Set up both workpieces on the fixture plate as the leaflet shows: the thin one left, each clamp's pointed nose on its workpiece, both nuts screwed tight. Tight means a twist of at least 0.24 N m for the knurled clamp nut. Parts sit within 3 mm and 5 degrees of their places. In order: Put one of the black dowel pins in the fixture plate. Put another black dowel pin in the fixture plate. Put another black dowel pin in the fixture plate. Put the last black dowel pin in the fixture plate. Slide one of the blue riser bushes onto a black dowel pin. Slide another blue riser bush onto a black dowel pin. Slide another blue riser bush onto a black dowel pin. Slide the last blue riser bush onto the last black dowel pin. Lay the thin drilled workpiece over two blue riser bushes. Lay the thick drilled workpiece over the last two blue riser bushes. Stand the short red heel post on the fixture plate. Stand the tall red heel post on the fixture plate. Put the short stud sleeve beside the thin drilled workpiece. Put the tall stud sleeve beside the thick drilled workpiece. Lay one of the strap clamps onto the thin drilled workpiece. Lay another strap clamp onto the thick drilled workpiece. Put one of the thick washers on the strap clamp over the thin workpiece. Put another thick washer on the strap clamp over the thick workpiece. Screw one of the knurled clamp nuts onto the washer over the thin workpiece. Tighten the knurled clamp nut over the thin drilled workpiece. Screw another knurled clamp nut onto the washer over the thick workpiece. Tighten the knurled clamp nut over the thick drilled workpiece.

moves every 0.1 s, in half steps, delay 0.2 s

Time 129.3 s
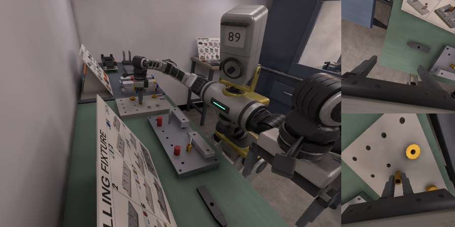C530 R463607469500600500496500600019e499572528 L556576303500600500453500588110e620554308

R510426488
R519412476e487454475
R535420459
R548436445
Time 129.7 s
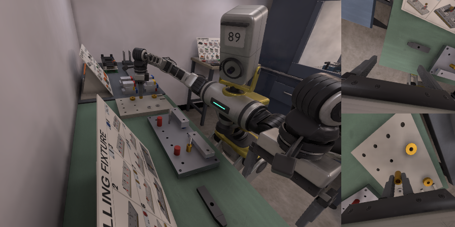C530 R465595467500600500496500600019e498569526 L556576303500600500453500588110e620554308

R556460432
R562480424
R565494422
R565498422e486458453
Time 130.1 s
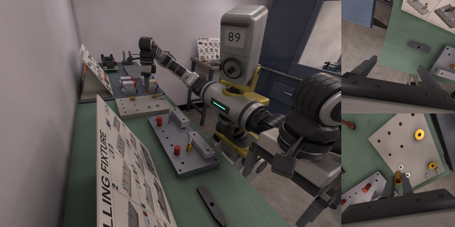C530 R476583454499600501496499600019e494558519 L556576303500600500453500588110e620554308

R566500420e488454448
R566502420e489456440
R563502423e491458437
R559502428e495460435
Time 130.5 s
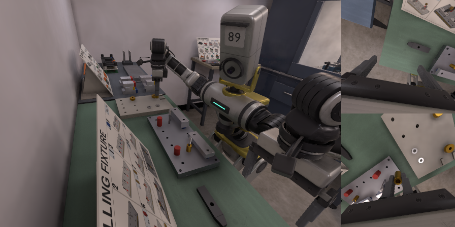C530 R491582437499600501496499600019e491549507 L556576303500600500453500588110e620554308

R550504437e497468443
R539506450
R524508469
R514510484
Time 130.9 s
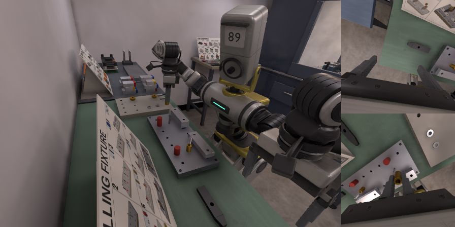C530 R503583422499600501496499600019e490540493 L556576303500600500453500588110e620554308

hold
R501502497
hold
hold
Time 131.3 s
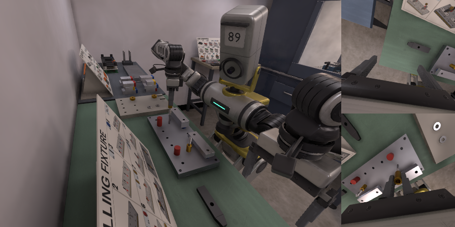C530 R505584419500600500496500600019e489538489 L556576303500600500453500588110e620554308

hold
R500508500
R502514499
R502516499
R500518500
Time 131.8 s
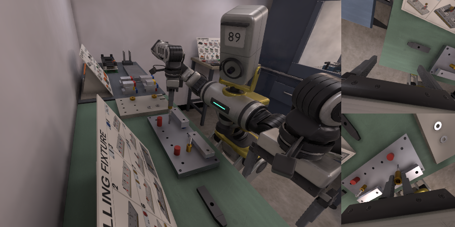C530 R505586419500600500496500600019e489539489 L556576303500600500453500588110e620554308

R500532500
R500548500e492512502
R500558500e489514501
R500558500e488516499
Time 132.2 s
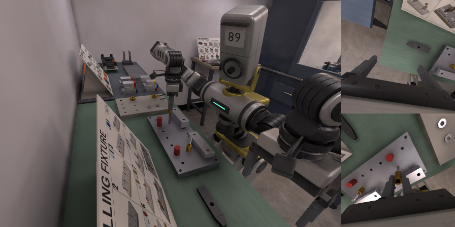C530 R506592419500600500496500600019e488540488 L556576303500600500453500588110e620554308

R500552500
R500540500
R500526500
R500514500
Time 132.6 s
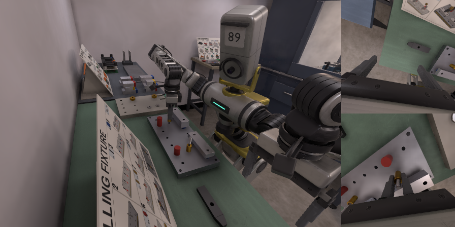C530 R506604419500600500496500600019e485544488 L556576303500600500453500588110e620554308

R500506500
hold
hold
R500502500500500500514 L492508506500484500460e494504497
R500498500500500500509 L485516515500466500460e486512491
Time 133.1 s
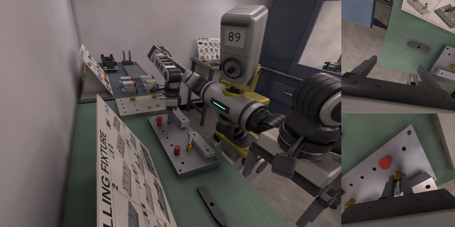C530 R506606419500600500496500600019e484545487 L556576303500600500453500588110e620554308

R500478500 L477522521500450500460e485510492
R500452500 L473526526500440500465e483506493
R500426500 L472528528500436500500e481502494
R494412497 L472528528500434500500e485496497
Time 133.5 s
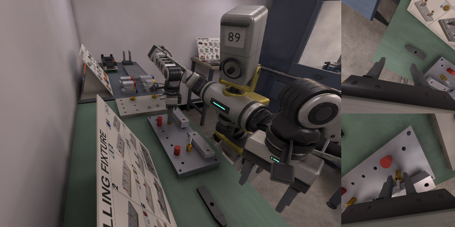C530 R506603419500600500496500600028e485545488 L552580307500600500430500571053e618556307

R466426479500494500500 L472528528501434502500e485490501
R438452460500486500500 L472528528501434502500e485488501
R421478449502484499500 L469528528500434500500e483486502
R416490445500484500540 L471530527500434500500e480484504
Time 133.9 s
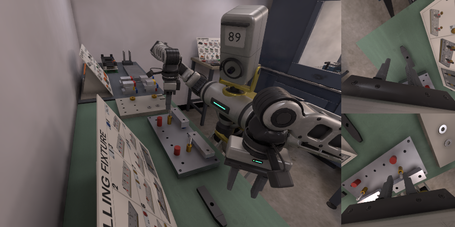C530 R501587416500600500493500600028e488540487 L546586313500600500404500529042e614555306

R415498446500482500540 L471536527501436502500e481488503
R415500446501482502540 L475544525501440502500e480500497
R414502444499482503534 L481552519500454500500e481516490
R414506444498482501500 L489556513500472500500e488520490
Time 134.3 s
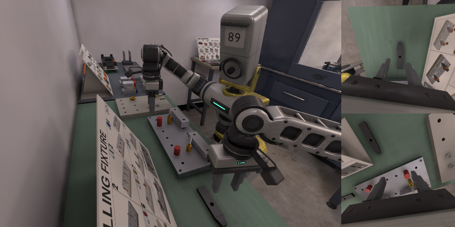C530 R483584404501600500479500598068e485542476 L539594319500600500402500481042e610551307

R417518447498484501500 L494542506501486502500e497514495
R422532451501486502500 L498526501
R439554462501488502500 L500512500
R458572472499492503500
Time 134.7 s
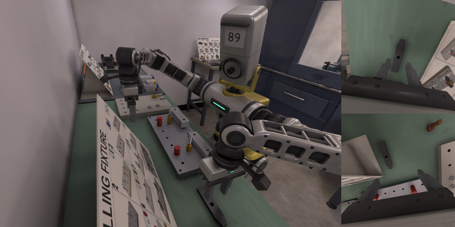C530 R464586392501600500467500595102e483546462 L537604321500600500407500462042e607554305

R476572485499494503500
R489560492
R495542498
R498524501
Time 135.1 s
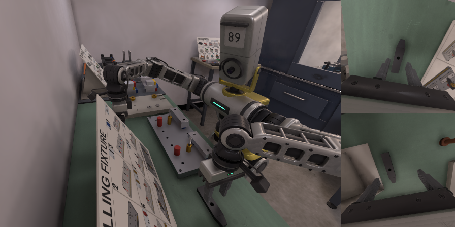C530 R457600387500600500462500592102e481554454 L537605321500600500407500462042e607555305

R500512500
hold
hold
hold
